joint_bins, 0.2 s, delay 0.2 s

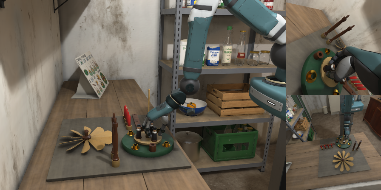R joints 10 44 132 -36 -19, 501 -77 80, 4 -21 -98, 100 8 2, 25, tips 15 27 125, 24 67 126, 6 67 125. Torso joints 712. Camera 608 848 521, -6 -96 -29, -100 5 2

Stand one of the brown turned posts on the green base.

127 111 132 141 129 83 128 127 128 128 129 128 128 129 128 128
